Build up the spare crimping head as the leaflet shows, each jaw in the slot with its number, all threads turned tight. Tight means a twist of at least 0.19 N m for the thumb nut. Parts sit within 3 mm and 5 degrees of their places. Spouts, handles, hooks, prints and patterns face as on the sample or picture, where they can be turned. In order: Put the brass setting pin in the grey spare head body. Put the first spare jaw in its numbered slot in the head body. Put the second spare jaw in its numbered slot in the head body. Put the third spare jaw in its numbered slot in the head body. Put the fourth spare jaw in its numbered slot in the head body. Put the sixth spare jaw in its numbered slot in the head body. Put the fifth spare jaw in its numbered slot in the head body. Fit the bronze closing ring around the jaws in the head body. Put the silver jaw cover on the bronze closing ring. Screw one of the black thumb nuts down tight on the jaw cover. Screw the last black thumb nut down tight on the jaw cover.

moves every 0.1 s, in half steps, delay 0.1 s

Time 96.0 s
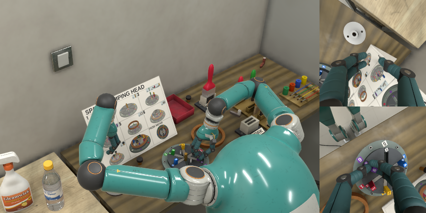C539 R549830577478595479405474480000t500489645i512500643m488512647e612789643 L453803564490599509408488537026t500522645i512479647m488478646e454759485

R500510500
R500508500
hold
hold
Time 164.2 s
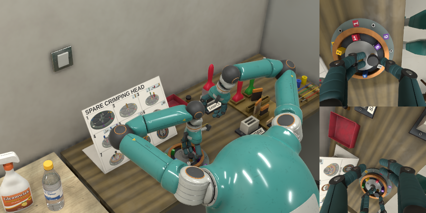C539 R561804620477595521590529467030t500476645i512523647m488523646e638766643 L540826578501600501558500418033t500526645i512475647m488476646e472777548

L500500500500384500500
L500500500500382500500
L500500500500384500500
L500500500499384501500e497482497
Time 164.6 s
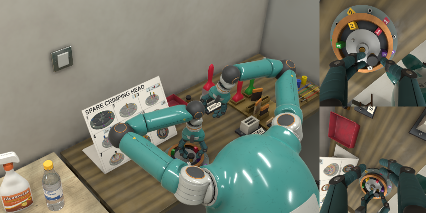C539 R561804620477595521590529467030t500476645i512523647m488523646e638766643 L540826578501600500600499492033t500526645i512475647m488476646e472774548

L499500499499382501500
L500500500501384501500
L500500500500384500500
L500500500499384501500
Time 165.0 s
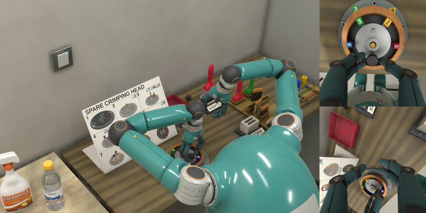C539 R561804620477595521590529467030t500476645i512523647m488523646e638766643 L540826578501600501570499571033t500526645i512475647m488476646e472771547

L500500500499382501500
L500500500500384500500
L500500500500386500500e500486497
L500500500500384500500
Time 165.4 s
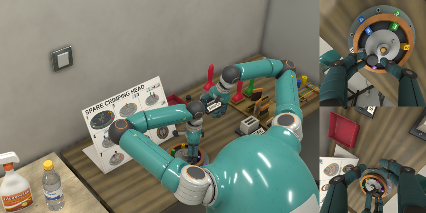C539 R561804620477595521590529467030t500476645i512523647m488523646e638766643 L540826578501600501490500600033t500526645i512475647m488476646e472770547

L500500500499382501500
L500500500499384501500
L499500501500384500500e503480497
L500500500500384500500
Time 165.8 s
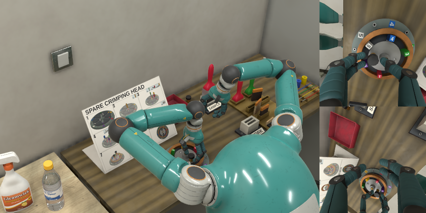C539 R561804620477595521590529467030t500476645i512523647m488523646e638766643 L540826578501600500418500557033t500526645i512475647m488476646e472767547

L500500500500390500500
L499500499499430501500
hold
hold
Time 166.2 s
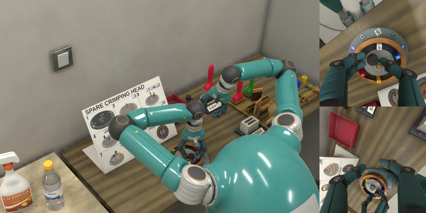C539 R561804620477595521590529467030t500476645i512523647m488523646e638766643 L539826578501600500401501488033t500526645i512475647m488476646e472764546

hold
Lt500496500i500506499m500505500
L501500501500502500500
L500500500500506500500t500496500
L500500500501516499500t500496500i500504500m500505500
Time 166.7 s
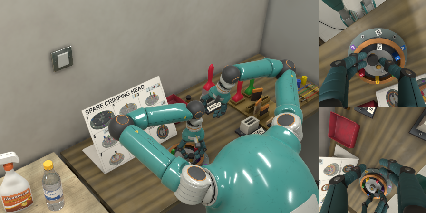C539 R561804620477595521590529467030t500476645i512523647m488523646e638766643 L540826578500600500401500487027t500523645i512479646m488479646e472764546

L500500500501552499500t500496500i500504500m500505500
L500500500500590500500t500501500i500504500m500505500
L501500501500606500500i500504500m500502500
L501500501500612500500t500493498i500504499m500504499
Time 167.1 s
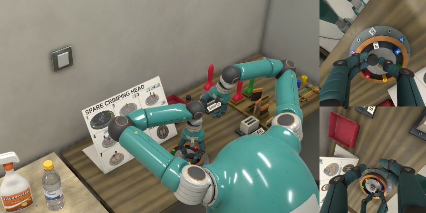C539 R561804620477595521590529467030t500476645i512523647m488523646e638766643 L539826578501600500403501524021t500521646i512483646m488483647e472766546

L500502500500612500500t500479492i500512495m500512495e499508501
L499502501500610500500t500470486i500521491m500520491
L500500500501610499500t500470484i500523489m500522490
L500500500501610499500i500524489m500522490
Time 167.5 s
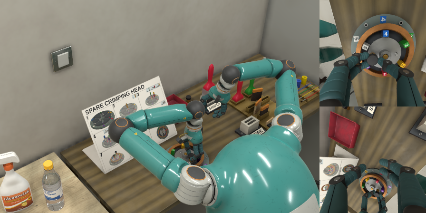C539 R561804620477595521590529467030t500476645i512523647m488523646e638766643 L540826579500600500453500588017t500518645i512483646m488485646e472768547

L500500500500612500500t500474487i500522490m500520491
L500498500500612500500t500471485i500525489m500522490e503504503
L500500500501610499500
L500500500501610499500
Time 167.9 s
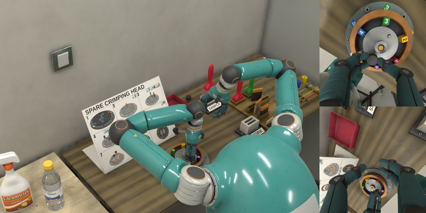C539 R562803620477595521590529467030t500476645i512523647m488523646e638766643 L540826579500600500534500594016t500518645i512484646m488486646e472771547

L499498501501610499500
L499498501501606499500
L500498503501580499500
L500500503500552500500
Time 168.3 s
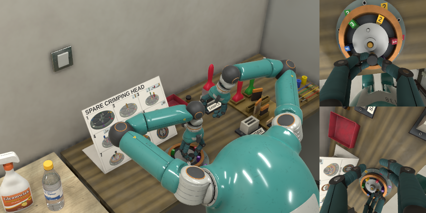C539 R562804620477595521590529467030t500476645i512523647m488523646e638766643 L540826578501600500592499540016t500518645i512484646m488486646e472774548

L500498503500540500500e500496500
L500498503501536499500
L500500503501536499500
L500498503501536499500
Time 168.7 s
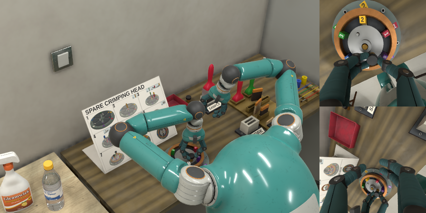C539 R561803620477595521590529467030t500476645i512523647m488523646e638765643 L540826578500600500600500506016t500518645i512484646m488486646e472774548

L501498504501536499500
L501498504501536499500
L501498504501536499500
L501498504500536500500
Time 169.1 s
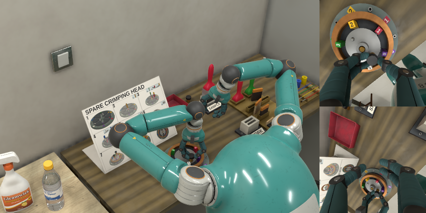C539 R561804620477595521590529467030t500476645i512523647m488523646e638766643 L540826578500600500598500478016t500518645i512484646m488486646e472775548

L501498504500536500500
L501498504501542499500
L501498504501566499500
L501498504500594497500e500502500
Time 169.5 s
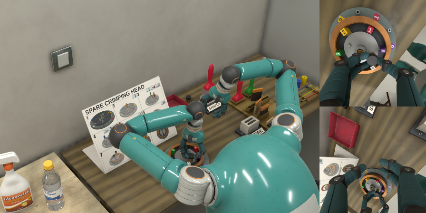C539 R561804620477595521590529467030t500476645i512523647m488523646e638766643 L539826578500600500587500451016t500518645i512484646m488486646e472776548

L503498503500608497500
L503498503501610499500
L504498504500612500500
L504498504499612499500
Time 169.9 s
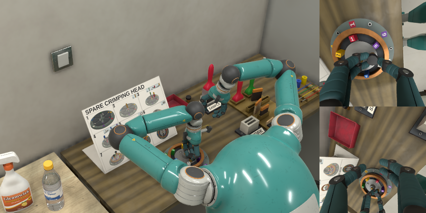C539 R561804620477595521590529467030t500476645i512523647m488523646e638766643 L539826578500600501530501405016t500518645i512484646m488486646e472777548

L504498501500612497500e500504500
L504498501501610499500
L504498501500610500500
L504498501499602499500
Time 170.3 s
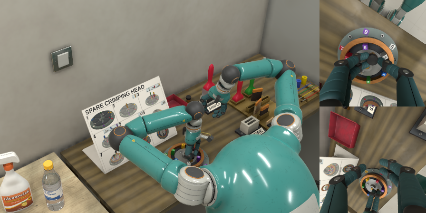C539 R561804620477595521590529467030t500476645i512523647m488523646e638766643 L539826578500600501449501414016t500518645i512484646m488486646e472779548

L506498500499566499500
hold
hold
L504498499
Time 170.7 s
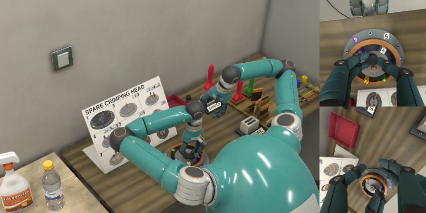C539 R561804620477595521590529467030t500476645i512523647m488523646e638766643 L539826579500600500414500449016t500518645i512484646m488486646e472780548

L500500500500500500500
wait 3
L503498500t500475488i500522490m500518492
L504498499500498500500t500489496i500509497m500508497
Lt500501500i500499500m500499500
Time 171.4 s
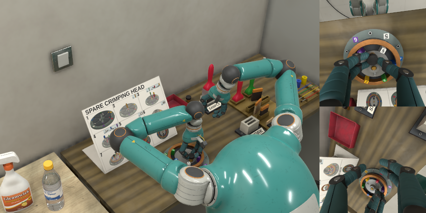C539 R561804620477595521590529467030t500476645i512523647m488523646e638766643 L539826579500600500414500448016t500518645i512484646m488486646e472780548

L504498499500496500500t500501500i500498500m500498500
L504500499500478500500t500502500i500497500m500497500
L503500500500454500500t500502500i500496500m500496500
L501500499500424500500t500505499i500494500m500491500
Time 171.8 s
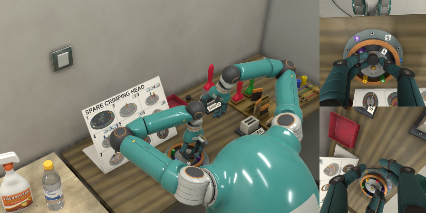C539 R561804620477595521590529467030t500476645i512523647m488523646e638766643 L539826579500600501418501442022t500522646i512482646m488484646e472780548

L501500499500398500500t500505499m500493500
L500500500500386500500t500503500
L500500500500384500500t500500501
L500498500500384500500i500499500e499486499
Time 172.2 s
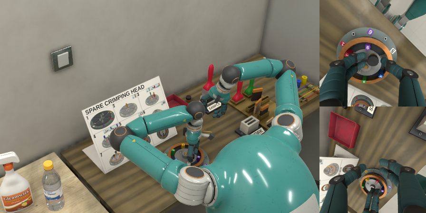C539 R561804620477595521590529467030t500476645i512523647m488523646e638766643 L540826578500600501485501401034t500527645i512476646m488476646e472779548

L500498500500384500500
L500500500499386501500t500499500
L500500500500384500500
L500500500500384500500
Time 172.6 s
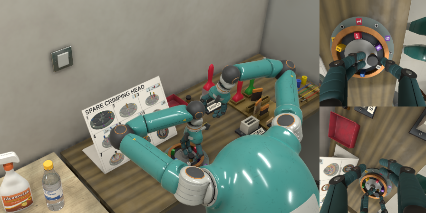C539 R561804620477595521590529467030t500476645i512523647m488523646e638766643 L540826578500600500566500425033t500526646i512476647m488476646e472777548

L500500500500384500500e497488497
L500500500500384500500
L500500500499384501500
L500500500500384500500
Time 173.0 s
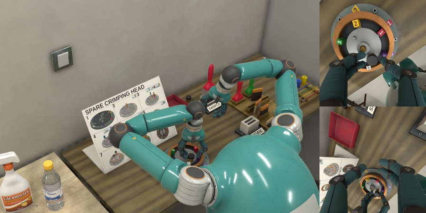C539 R561804620477595521590529467030t500476645i512523647m488523646e638766643 L540826578501600501600499502033t500526646i512476647m488476646e472775548

L500500500500382500500
L500500500500384500500e501486499
L499500501499384501500
L500500500499386501500
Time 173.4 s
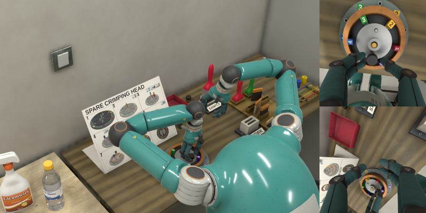C539 R561803620477595521590529467030t500476645i512523647m488523646e638766643 L540826578501600501562499578033t500526646i512476647m488476646e472773548

L500500500500384500500
L500500500500384500500e500484497
L499500499500384500500
L500500500499382501500
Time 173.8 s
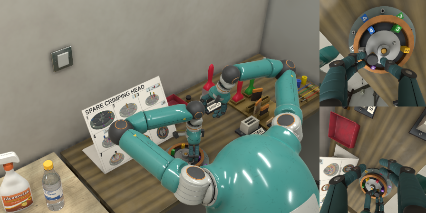C539 R561804620477595521590529467030t500476645i512523647m488523646e638766643 L540826579501600501491500600033t500526646i512476647m488476646e472770547

L500500500499384501500
L500500500500384500500
L500500500500382500500e500486497
L500500500500384500500
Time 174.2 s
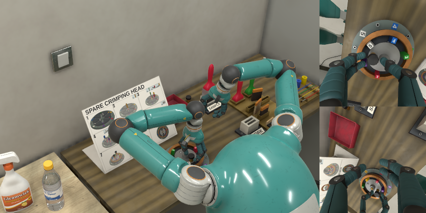C539 R561804620477595521590529467030t500476645i512523647m488523646e638766643 L540826578501600501412500547033t500526646i512476647m488476646e472768547

L500500500499392501500
L500500500499432501500
L500500500500476500500
hold
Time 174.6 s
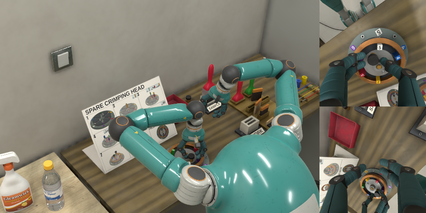C539 R561804620477595521590529467030t500476645i512523647m488523646e638766643 L540826578500600500401500487033t500526646i512476647m488476646e472766547

hold
L500500500500502500500t500495500i500504500m500503500
L500500500500504500500i500505500m500504500
L500500500500506500500t500495500i500505500m500504500
L500500500500516500500t500499500i500505500m500504500
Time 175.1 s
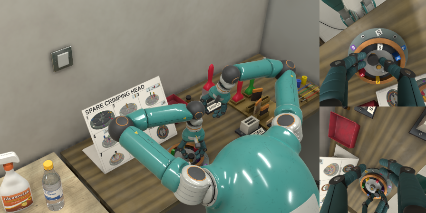C539 R561804620477595521590529467030t500476645i512523647m488523646e638766643 L540826578501600500401501487027t500523646i512478647m488478646e472766547

L501500501500552500500i500505500m500504500
L501500501500590500500i500505500m500504500e497504500
L500500500501608499500i500505500m500504500
L500500500500612500500i500501500m500504501
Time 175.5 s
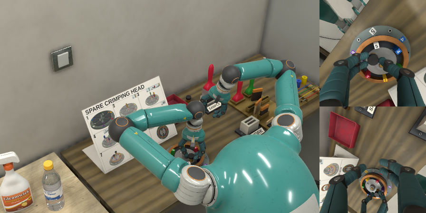C539 R561804620477595521590529467030t500476645i512523647m488523646e638766643 L540826578500600500401500515022t500522646i512483647m488482646e472767547

L500500500500612500500m500504500
L500500500500612500500t500498499i500502499m500500499
L500500500500612500500t500487495i500512495m500508496
L499500501500610500500t500476489i500521491m500516493e497506500
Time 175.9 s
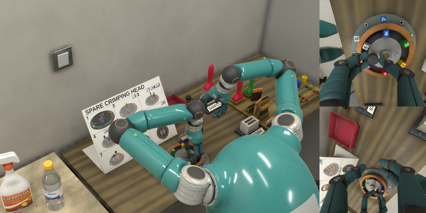C539 R562804620477595521590529467030t500476645i512523647m488523646e638766643 L540826578500600500454500589021t500522646i512483647m488485647e472770547

L499500501501610499500t500469484i500527487m500523489
L500498500501612499500t500471485m500522490
L499498501500612500500
L499498501500606500500
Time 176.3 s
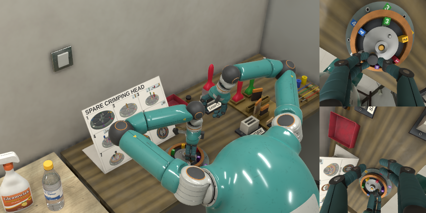C539 R561803620477595521590529467030t500476645i512523647m488523646e638766643 L540826578501600501534499594016t500519645i512484646m488487645e472772547

L500498503501580499500e499502499
L500498503501554499500
L500498503501538499500
L500498503501536499500
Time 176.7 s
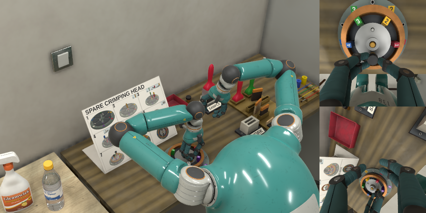C539 R561803620477595521590529467030t500476645i512523647m488523646e638766643 L540826578500600500582500557016t500519644i512484646m488487645e472773548

L500498503500536500500
L500500500500494500500
hold
hold
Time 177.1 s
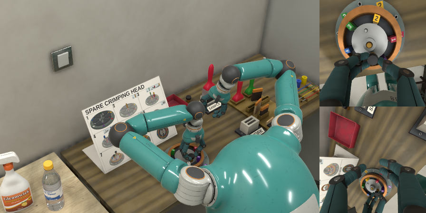C539 R561804620477595521590529467030t500476645i512523647m488523646e638766643 L540826578500600500592500539016t500519644i512484646m488487645e472774548

hold
hold
L500500500500514500500t500475488i500524489m500519492
L500500500500530500500t500476489i500523490m500518492
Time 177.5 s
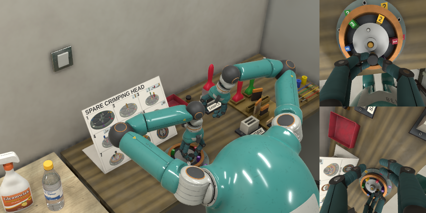C539 R561804620477595521590529467030t500476645i512523647m488523646e638766643 L540826578500600500589500546016t500519644i512484646m488487645e472774548

L500500500500538500500
L499500501500538497500
L500500503500538497500
L501500501500538500500t500478490i500522491m500516493
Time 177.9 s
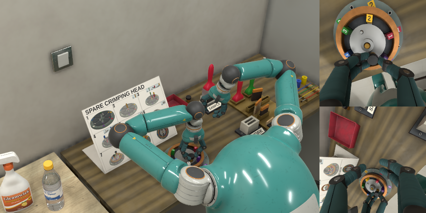C539 R561804620477595521590529467030t500476645i512523647m488523646e638766643 L539826578500600500597500524016t500519645i512484646m488487646e472775548

L501500501500538500500t500477490
L500500503501538499500t500474488i500525489m500519491
L500500503501538499500t500472486i500527487m500521490
L500500503500536500500
